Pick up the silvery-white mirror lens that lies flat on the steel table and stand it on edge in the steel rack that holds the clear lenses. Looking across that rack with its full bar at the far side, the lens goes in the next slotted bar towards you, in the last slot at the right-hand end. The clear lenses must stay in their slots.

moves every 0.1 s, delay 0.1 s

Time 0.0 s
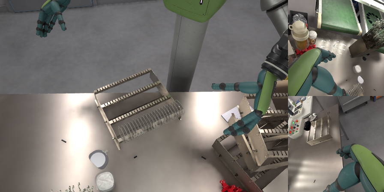C556 R417640418504553415409536518096t515488623i521606624m504606625r487607622l472604602e450657522 L551627325418557507480461590096t515512623i521394624m504394625r487393622l472396602e643647373

hold
Rm500498500
Ri498500500m500481499r500489501l500498501
Ri496500500m500456485r500458494l502476507
Ri495500500m502445462r502437467l506446496
Rm502459456r503450448l507439468
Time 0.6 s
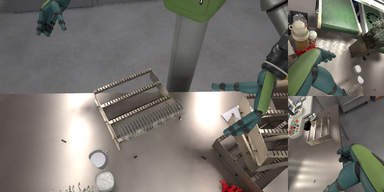C556 R417640418504553415409536518085t515488623i518605624m504572617r487576620l473589608e450657522 L551627325418557507480461590096t515512623i521394624m504394625r487393622l472396602e643647373

Ri498500500m502483469l505462455
Rl501489465
Rm500499494l500500486
Rm500500496r500501495l501500495
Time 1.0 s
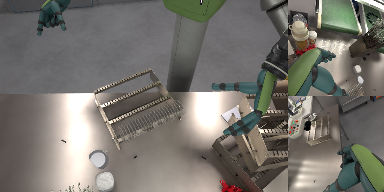C556 R417640418504553415409536518072t515488623i515605624m506544578r490540571l478538564e450657522 L551627325418557507480461590096t515512623i521394624m504394625r487393622l472396602e643647373

Rl501501497
Rl500501497 Li501500500r500511501l500502501
Rr500500499l500501499 Li502500500m501500500r500542494l502524507
Li502500500m502500500r502563467l506554496
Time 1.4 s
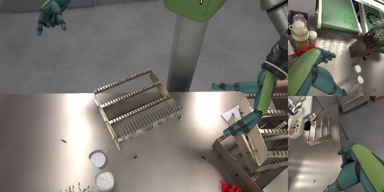C556 R417640418504553415409536518072t515488623i515605624m506544575r490541566l479539560e450657522 L551627325418557507480461590096t515512623i522395624m504394625r487401622l472398603e643647373

Lr503550448l507561468
Ll504537454
Ll502510464
Ll500500487
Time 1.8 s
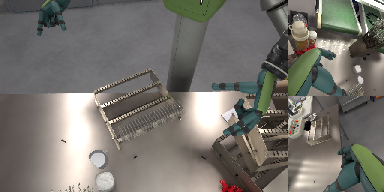C556 R417640418504553415409536518072t515488623i515605624m506544575r490540566l479539560e450657522 L551627325418557507480461590096t515512623i523394624m506394625r490460572l478462569e643647373

Li500502501r500500495l500499495
R502503495501498501500t500506501i500495501 Lt500494501i500509501m500506500
R506507486501495503500t500511501i500489501 Lt500489501i500514501m500512500
R511512473502490505500t500512501i500488501 Lt500489501i501512500m500512500
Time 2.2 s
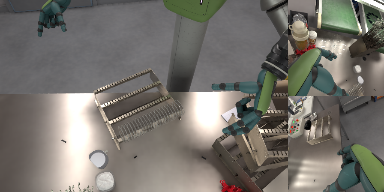C556 R418641416505554416408535517066t515491624i515602625m506544575r490540566l479539560e450657521 L551627325418557507480461590094t515509624i523401626m506397625r490460567l478461560e643647373

R516518460504486507500t500511499i500487495 Lt500488500i501510500m500512500
R519522453505483508500t500510494i500487487 Lt500487500i500511500m500512500
R520523451505482509500t500512486i500494493 Lt500487500i500511500m500512500
R520522452504482509500t500504493i500497492 Lt500488500i500511500m500512500
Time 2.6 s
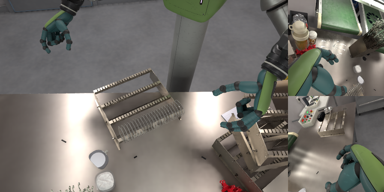C556 R426649399517560422403524498041t515507621i516583616m506544575r490540566l479539560e447658513 L551627325418557507480461590063t515493624i524416626m506414625r490460566l478461560e643647373

R520522451504482509500t500502494i500498495e495503467 Lt500489500i500512500m500512500
R521523451504482509500t500502497i500499500e496502464 Lt500490500i500512500m500512500
R521523451504483509500t500507495i500497502m500500498r500500498l500500498e498502463 Lt500491500i500506500m501510500
R520523451505483509500t500501500i500498499m500500499r500500499l500500499 Lt500492500i500504500m501505500
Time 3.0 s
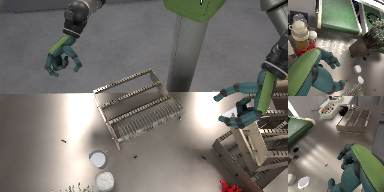C556 R435659378528568432404512473035t516513612i515582614m506544574r490540566l479539560e445660498 L551627325418557507480461590034t515479624i524431626m506429625r490460566l478461560e643647373

R520523451505482509500t500502501i500495496m500500499r500500499l500500499 Lt500497500m500503500
R520523452504482508500t500504501i501493496m500500497r500500497l500500498 Lt500501500
R520524452504483508500t500507499l501500497 Lt500496499i500503499m500504499r500499499l501500499
R521525452504483509500t500497497i500505500m500500502r500500502l500500501 Lt500498500i500501500m500501500r500499500l501500500
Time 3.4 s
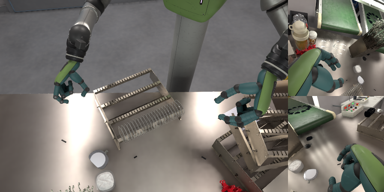C556 R443670357535576445414503449027t515517612i516574610m506544572r490540563l479539558e446659481 L551627325418557507480461590027t515475624i524433626m506433625r490460566l478461560e643647373

R521526452504483509500i499507501r500500502l500500502 Lt500496499i500502499m500502499r500500499l500500499
R520528454504484508500r500500502 Lt500500501i500499500m500499500r500500501l500501500
R519531455504485508500r500500501l500500501
R517536460504486507500
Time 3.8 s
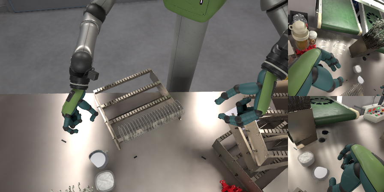C556 R452682337536584460429497429033t515513609i515580611m506544574r490540565l479539559e449656462 L551627325418557507480461590022t515472624i524435625m506435625r490460566l479461559e643647373

R514541468503489506500t500499501e515491465
R509543479502493504500t500497506i500504506
R504539491500497502500 Lt500500499
R501530499i500503504
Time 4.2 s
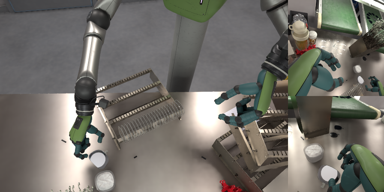C556 R457700325535588469441495420037t515511613i515583615m506544574r490540566l478539559e455653446 L551627325418557507480461590024t515473625i524434625m506434625r490460567l479461560e643647373

R500521501t500499502
R500511500
hold
hold
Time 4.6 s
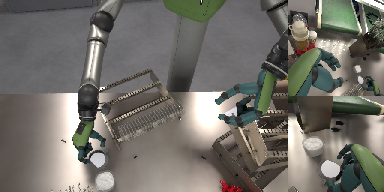C556 R457707325535588468441494420039t516510616i515584616m506544574r490540566l478539559e459654445 L551627325418557507480461590024t515473624i524434625m506434625r490460567l479461560e643647373

hold
R500501500
R500502499
R500502498
R500502498
R500502499500499499500
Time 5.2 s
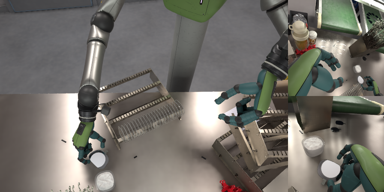C556 R457708325535588468441494420039t516510616i515584616m506544574r490540566l478539559e459654445 L551627325418557507480461590024t515473624i524434625m506434625r490460567l479461560e643647373

R501502499
R500503499
R500504499
R500505500
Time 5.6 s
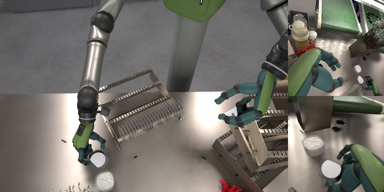C556 R457709324536588469441495419039t516510616i515584616m506544574r490540566l478539559e460654444 L551627325418557507480461590024t515473624i524434625m506434625r490460567l479461560e643647373

R501505500
R500506500
R500506500
R500505500
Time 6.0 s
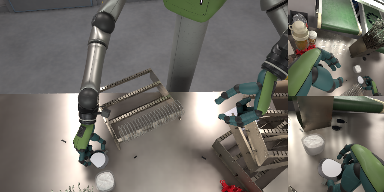C556 R457711324536588469441495419039t516510616i515584616m506544574r490540566l478539559e461654443 L551627325418557507480461590024t515473624i524434625m506434625r490460567l479461560e643647373

R500505500
R500500500t499500500
hold
hold
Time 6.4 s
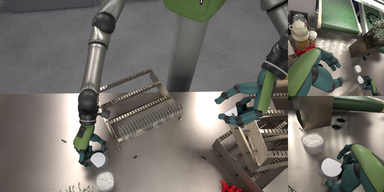C556 R457712324536588469441495419039t516510616i515584616m506544574r490540566l478539559e461654443 L551627325418557507480461590024t515473624i524434625m506434625r490460567l479461560e643647373

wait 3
R500502500t500501500i500499500
R501504500t500504500i500495500m500500499r500500499l500500499
R501505500t500509499i501491499m500500497r500500497l501500497
R501506499t500508500
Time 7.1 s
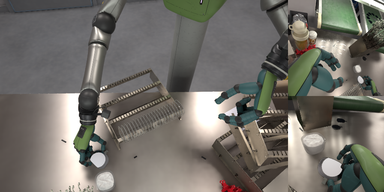C556 R458712324536588468441495419037t516511615i515581616m506544574r490540565l478539559e461654443 L551627325418557507480461590024t515473624i524434625m506434625r490460567l479461560e643647373

R501506499t500509499i501493498m500500497r500500497l501501497
R501506500t499505500i500497499m500500497r500500497l501501498
Rt498502499i499501499m500500497l500500498
Rm500500497r500501498l500501498
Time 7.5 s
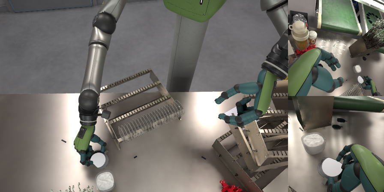C556 R458713324536588468441495419030t517514614i516576615m506544570r490540561l479540555e461654442 L551627325418557507480461590024t515473624i524434625m506434625r490460567l479461560e643647373

Rt499503499i500499499m500500497
Rt499502499i500500499m500500499r499501499
hold
Rt498502499i500500499m500500501r500500501l500499501
R500503500i500499499r500500501
R500500500t498503499
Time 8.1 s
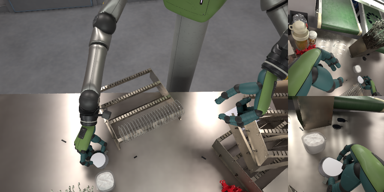C556 R458713324536588468441495419031t517514612i516578613m506544567r490541560l479540554e462654442 L551627325418557507480461590024t515473624i524434625m506434625r490460567l479461560e643647373

R499497500
R500494500t499503499i500499499
R500490500t500503499i500497499
R500488500t501504499r500501499l500501500
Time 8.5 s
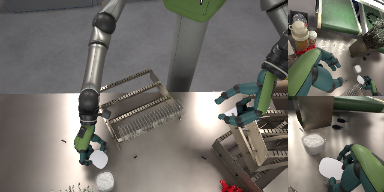C556 R458711324536588469441495419031t515515612i516578612m506544568r490541561l478540555e461654442 L551627325418557507480461590024t515473624i524434625m506434625r490460567l479461560e643647373

R500485500t501505499i501495499m500500499l500501499
R500481500i501494498m500500498r500501498
R500484500t501506499l501500498
R500492499t501507498i501493498m500501498r500500498
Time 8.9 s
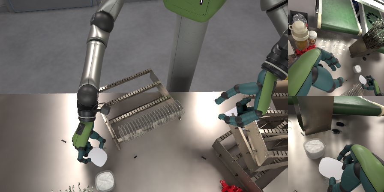C556 R458704324536588468441495419031t516515612i516578612m506544566r490542559l478541554e459654444 L551627325418557507480461590024t515473624i524434625m506434625r490460567l479461560e643647373

Rt501508498i501492498m500501498r500501498l500501498
R500500500t500509498m500501498
Rr500501498
R500495500 L496499500499502501500
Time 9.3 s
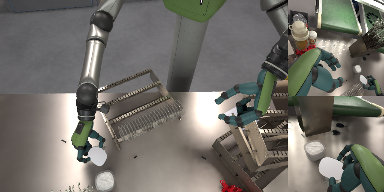C556 R458703324536588469441495419031t516515611i516578612m506545564r490543557l478542552e459654444 L551627325418557507480461590024t515473624i524434625m506434625r490460567l479461560e643647373

R500485500 L490499500497505502500
R500471500 L480498500494510504500
R500457500 L469496501491516506500
R500448499e484485499 L463496501489519507500
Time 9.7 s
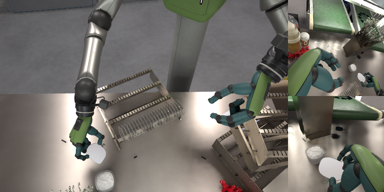C556 R458694324536588468441495419031t515515611i516578612m506545564r490543556l478542551e457653445 L544626325417554513492466594024t515473624i524434625m506434625r490460567l479461560e641648372

R499446500 L462496501488520508500
R498447503500498496500 L462495501488520508500
R496448506498495492500 L461495501488520508500
R493453510496492488500 L461495500489519509500
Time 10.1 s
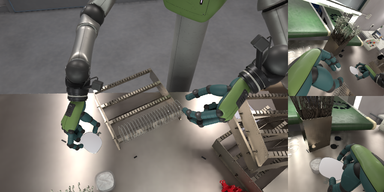C556 R458671325539586468443496418031t515515611i516578612m506545564r490543556l478542551e450647445 L528624327417548529524484596024t515473624i524434625m506434625r490460567l479461560e632652370

R492460514495489484500 L461495500489519509500
R492469517495487482500 L460496500488520508500
R491476517494487481500 L460495500488520508500
R491482517494488480500 L460495501489520508500
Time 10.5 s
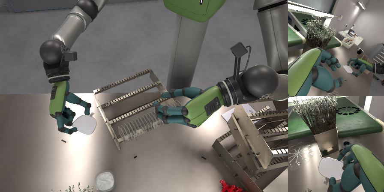C556 R455654332563572471457501410031t515515611i516578612m506545564r490543556l478542551e444643449 L511622327423545545552504585024t515473624i524434625m506434625r490460567l479461560e619653365

R491486517494488480500 L460496501489520508500
R492488516493487481500 L460496501488519508500
R493490516493487481500 L460496501488519508500
R493491516494488481500t502509498m500500499 L459495502489520508500
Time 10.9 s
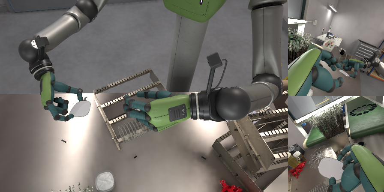C556 R453647339585548479475502403031t515515611i516578612m506545564r490543556l478542551e443644451 L494620329433545559573525564024t515473624i524434625m506434625r490460567l479461560e601652360

R493491516494488481500 L459496503489520508500
R493491516494488481500 L458497505488519507500
R494491516494487482500 L458497505488519507500
R494492515495488483500 L457499508488519508500t500503500i500497500m500496500
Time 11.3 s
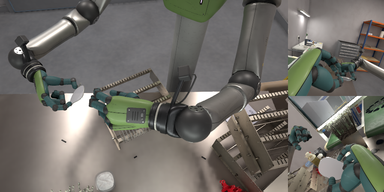C556 R450642347597521492493497400031t517515611i516578612m506545563r490543556l478542551e445644448 L476618331448549570584542534024t515473624i524434625m506434625r490460567l479461560e579645356

R496493512496490486500 L455502512489519508500
R497495509497493489500 L461507518491515506500
R498496505498496493500 L473514522495507503500
R500498503499497497500 L485516520
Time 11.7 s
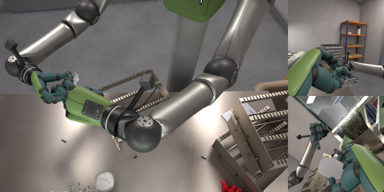C556 R448638353600501505505490401031t517515611i516578612m506545563r490543556l478542551e447641442 L458621339460555574584554505030t515475624i524431625m506430625r490460567l479461560e555631357

L492512515
L495507508
L498502503500500500500
hold
